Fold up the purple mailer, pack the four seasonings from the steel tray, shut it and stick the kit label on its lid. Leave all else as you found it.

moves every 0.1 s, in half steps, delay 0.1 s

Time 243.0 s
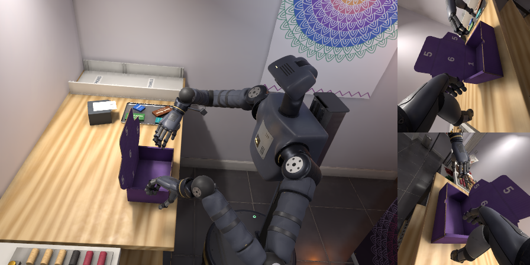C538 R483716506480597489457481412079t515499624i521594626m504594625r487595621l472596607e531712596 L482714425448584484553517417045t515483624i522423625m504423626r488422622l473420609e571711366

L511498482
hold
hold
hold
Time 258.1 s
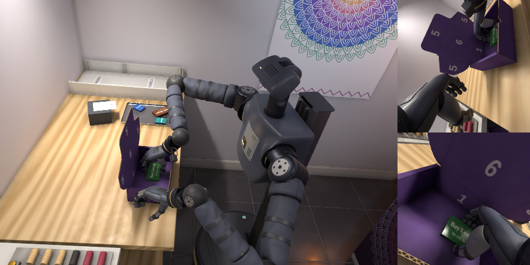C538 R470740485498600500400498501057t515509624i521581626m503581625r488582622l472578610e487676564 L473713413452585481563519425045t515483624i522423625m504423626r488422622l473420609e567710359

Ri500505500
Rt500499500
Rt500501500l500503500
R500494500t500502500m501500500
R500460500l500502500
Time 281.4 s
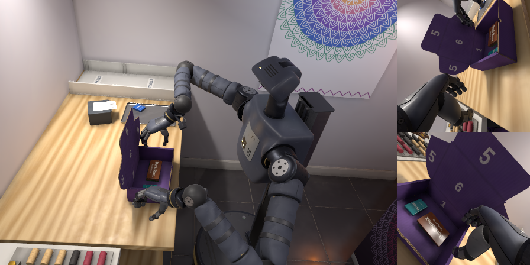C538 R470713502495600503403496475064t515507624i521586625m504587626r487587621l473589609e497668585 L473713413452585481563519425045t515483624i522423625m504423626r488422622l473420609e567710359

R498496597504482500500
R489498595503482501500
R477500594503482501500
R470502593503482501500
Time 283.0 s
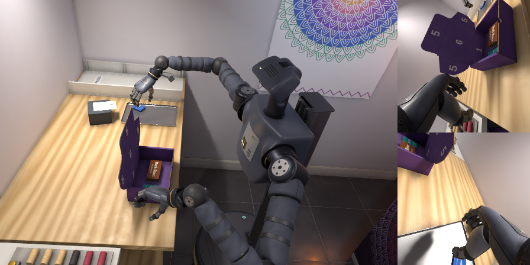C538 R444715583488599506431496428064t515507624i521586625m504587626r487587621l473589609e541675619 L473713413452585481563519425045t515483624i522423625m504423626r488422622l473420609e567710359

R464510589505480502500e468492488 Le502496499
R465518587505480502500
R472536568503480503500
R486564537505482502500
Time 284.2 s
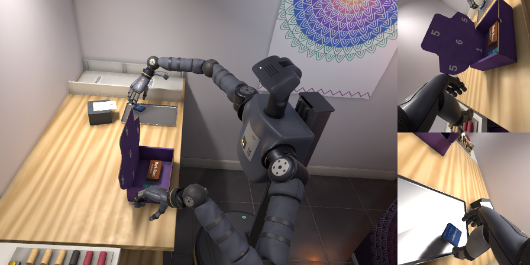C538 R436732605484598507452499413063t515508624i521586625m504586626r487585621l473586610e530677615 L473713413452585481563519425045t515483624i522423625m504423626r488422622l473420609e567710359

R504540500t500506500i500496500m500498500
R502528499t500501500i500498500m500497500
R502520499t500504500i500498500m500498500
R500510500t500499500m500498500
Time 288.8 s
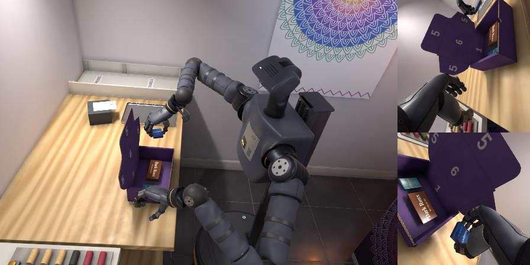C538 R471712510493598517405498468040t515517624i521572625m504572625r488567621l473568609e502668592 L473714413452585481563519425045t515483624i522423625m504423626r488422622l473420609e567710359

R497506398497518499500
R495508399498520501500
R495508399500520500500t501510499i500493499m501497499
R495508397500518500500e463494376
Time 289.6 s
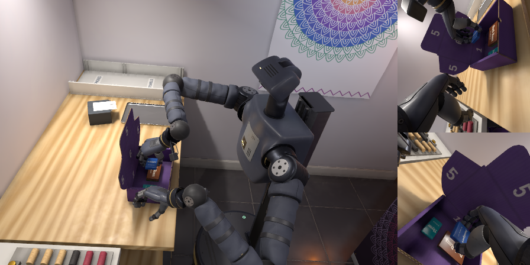C538 R469716466498598518400499497041t515517624i521573626m505572625r488567621l473568609e485664539 L473714413452585481563519425045t515483624i522423625m504423626r488422622l473420609e567710359

R497502451t501513498i500492499e504496446
R500502485t501511498i500493499
R501500502
Rt501510499
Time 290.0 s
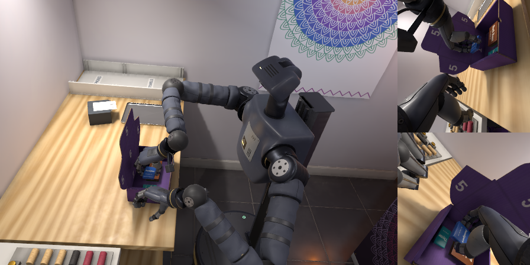C538 R468716460499598518400499501041t515517624i522573626m505572625r488568621l473568609e485664531 L473713413452585481563519425045t515483624i522423625m504423626r488422622l473420609e567710359

hold
hold
R500530500
R499562503
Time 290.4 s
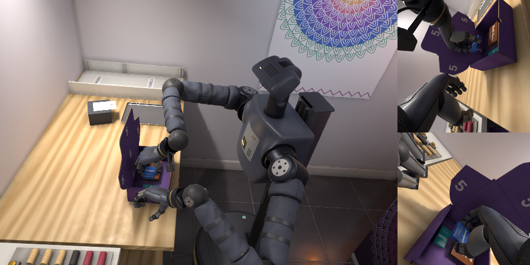C538 R468719460498598517400498501041t515517624i522573626m505572625r488568621l473568609e485665532 L473713413452585481563519425045t515483624i522423625m504423626r488422622l473420609e567710359

R501572502
R500566500
R500552500
R500538500e500514496
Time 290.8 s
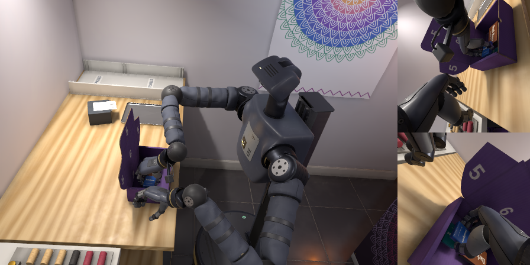C538 R468733460499598518400498501041t515517624i522573626m505572625r488568621l473568609e485673531 L473714413452585481563519425045t515483624i522423625m504423626r488422622l473420609e567710359

R500526500
R500516500
R500508500
hold
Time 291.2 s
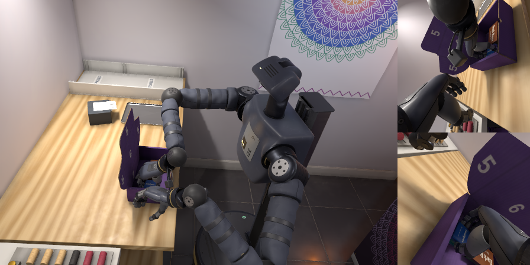C538 R468737460498598517400498501041t515517625i522573626m505572625r487567621l473568609e485674530 L473713413452585481563519425045t515483624i522423625m504423626r488422622l473420609e567710359

Rt501513498i499492498r500501501
Rt501514498i499491498m500496499
R500500500500500500500t501515498
hold
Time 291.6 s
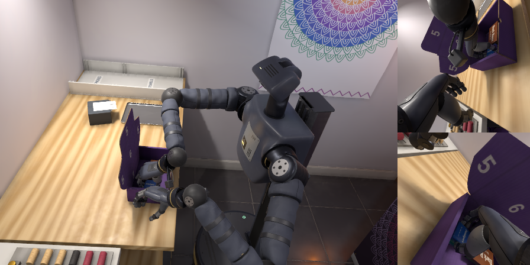C538 R468736460498598518400498501040t515517625i521572625m505572625r487567621l473568609e485674530 L473713413452585481563519425045t515483624i522423625m504423626r488422622l473420609e567710359

hold
hold
R500500500
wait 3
Rt501514498r500500501
Rt500507499i500496499m500498499r500499500
Rt500499500i500501500m500501500r500501500
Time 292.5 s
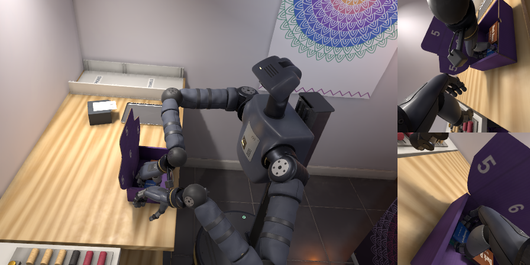C538 R468736460498598518400498501040t515517625i521573625m505572625r487567622l473568609e485674530 L473713413452585481563519425045t515483624i522423625m504423626r488422622l473420609e567710359

Rt500498500i500502500m500502500r500502500l500502500
Rt500497500i500503500m500503500r500504500l500504500
Rt500497500i500503500m500504500r500505500l500505500
Rt500493500i500509500m500509500r500512500l500513500
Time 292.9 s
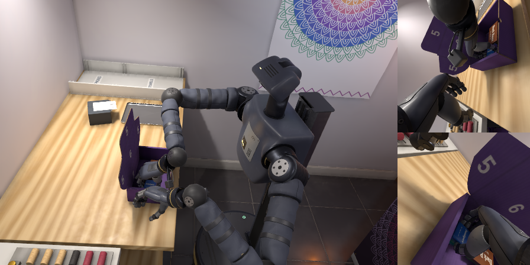C538 R468736460498598518400498501045t515515625i521575626m505574625r487569622l473570609e485674530 L473713413452585481563519425045t515483624i522423625m504423626r488422622l473420609e567710359

Rt500487500i500516500m500516500r500521500l500521499
Rt500483500i500519500m500520500r500519501l500523496
Ri500514500r500516500
Rr500509499
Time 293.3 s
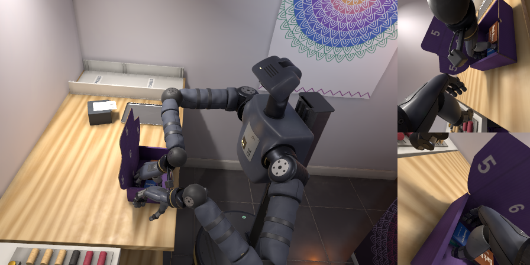C538 R468736460498598518400498501076t515501625i521592626m504591625r487590622l472593608e485674530 L473713413452585481563519425045t515483624i522423625m504423626r488422622l473420609e567710359

Rr500505499
hold
R502478504498498501500t500501500
R506444508494492505500
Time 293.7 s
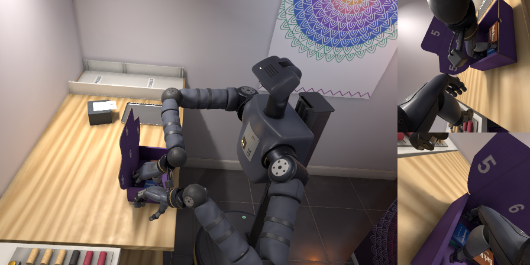C538 R468736460498598518400498501089t515495625i521599626m504598625r487599621l473597606e485674530 L473713413452585481563519425045t515483624i522423625m504423626r488422622l473420609e567710359

R510422508492490506500
R513416505494490505500e502456523
R522430496494488505500e503460516
R534452489489482505500e503474516
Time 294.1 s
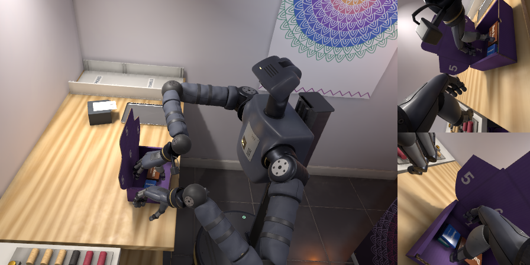C538 R470720461493599512400493494088t515496625i521599626m504598625r487599621l473597606e485665537 L473713413452585481563519425045t515483624i522423625m504423626r488422622l473420609e567710359

R541472483489478505500
R542484481489478505500
R542490481488480503500
R542492481490482502500
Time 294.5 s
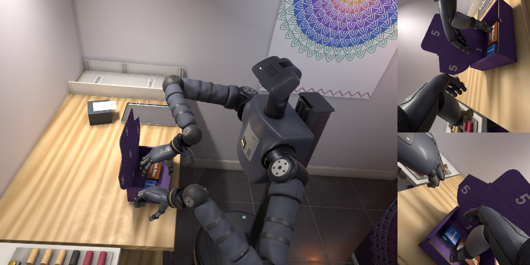C538 R478714457488599503403489480088t515496625i521599626m504598625r487599621l473597606e485663538 L473713413452585481563519425045t515483624i522423625m504423626r488422622l473420609e567710359

R531494486492486502500
hold
R502500499
hold
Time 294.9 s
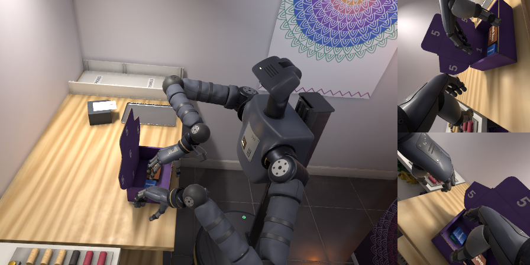C538 R484713454487599496405486472088t515496625i521599626m504598625r487599621l473597606e485664539 L473713413452585481563519425045t515483624i522423625m504423626r488422622l473420609e567710359

hold
B504500498
B512500492
B517500489
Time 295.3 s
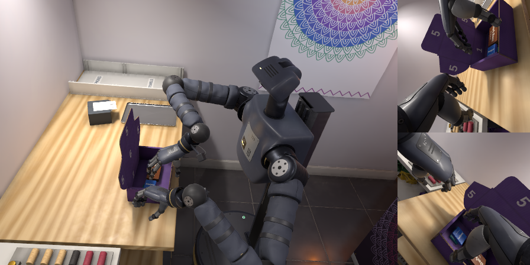C538 R484713454487599496405486472088t515496625i521599626m504598625r487599621l473597606e484664539 L472713413451585481563519425045t515483624i522423625m504423626r488422622l473420609e566710359

B513500492
hold
hold
hold
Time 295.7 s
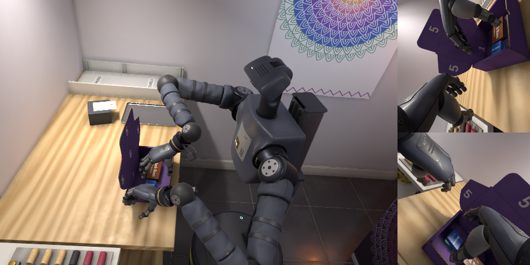C538 R478713456487599496404487474088t515496625i521599626m504598625r487599621l473597606e481664540 L466714415451586482561519423045t515483624i522423625m504423626r488422622l473420609e558710358

hold
hold
hold
hold
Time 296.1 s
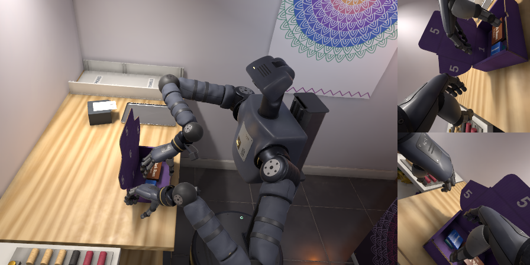C538 R478713456487599496404486474088t515496625i521599626m504598625r487599621l473597606e481664540 L466714415451586482561519423045t515483624i522423625m504423626r488422622l473420609e558710358

R502498505499502498500 L503496501502500499500t500502500i499499500r500499500
R491500533502508490500 L490490502512496492500t500510500i499491500m500491499r500491500l500491500
R477504561504516480500 L478484504521492484500t500518500i500482500m500483499r500483500l500485498
R471506577504520476500 L475482507524490480500t500517500i500483500m500483500r500483500l500486497
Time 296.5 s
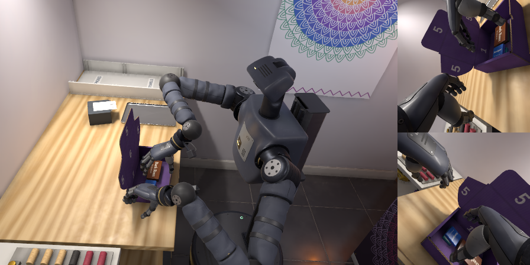C538 R477713460492600498403491478088t515496625i521599626m504598625r487599621l473597606e481664543 L465712415455588487564521426057t515489624i521417625m504417625r488417622l473413609e557710359

R472506579504520474500 L477484506526490479500t500511500i500490500l500492497
R476518573503518477500e510512566 L475488503527490481500
R478536563503516479500e511516557 L472492502527490481500
R487560539503510488500 L471496500527490481500
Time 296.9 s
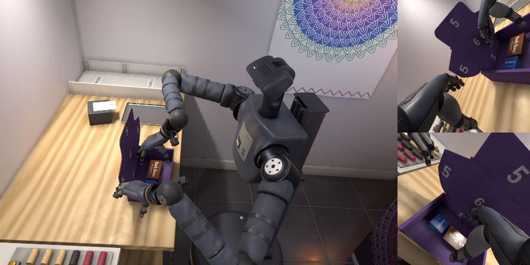C538 R472716477510600500401510493088t515496625i521599626m504598625r487599621l473597606e482667558 L460710417470595502572525436085t515503624i521403625m504404625r488403622l473403606e549710362

R494580516502504495500 L470498501525490482500
R499580503 L470500501525490482500
R498572501 L470500503527490481500
R497558499500500500500 L470502503526490479500
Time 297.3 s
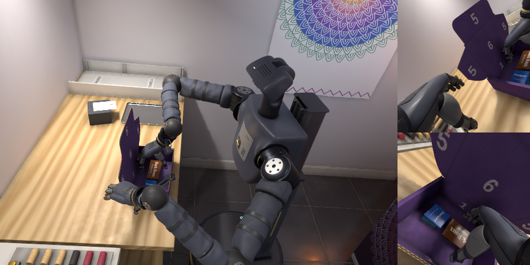C538 R470734481514599501401515496088t515496625i521599626m504598625r487599621l473597606e483678562 L453709418485596522582525448085t515503624i521403625m504403625r488403622l473402606e541711367

R496544500498498496500 L470502503524490480500
R495520502500494487500e502504504 L470502503525490482500
R500502504503490472500e502492508 L470502503525492482500
R501500506504488465500m500502501 L468506502527492481500
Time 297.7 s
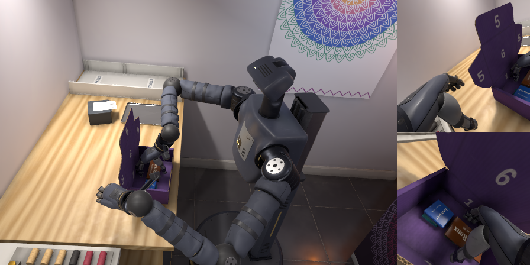C538 R470738481520598501402520493088t515496625i521600626m504598625r487599621l473597606e483680563 L448709419495593537588522457085t515503624i521403625m504403625r488403622l473402606e536711371

R501500506504486465500i500497500 L466506502527490481500
R500502504506486464500 L468504502525490482500
R500502504506488464500 L468504502525490482500
R502506504504492474500i500494501 L468506502526490479500
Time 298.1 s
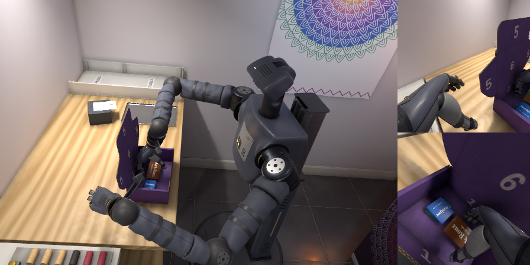C538 R470735481540592507410540485089t515496625i521603624m504597626r487599621l473597606e483679563 L442710420505583555593517467085t515503624i521403625m504403625r488403622l473402606e531711375

Ri501492502 L468506502526490479500
Ri501492502 L469506503525490482500
Ri501493502 L469506503525490482500
Rm499503499 L469506505526490479500
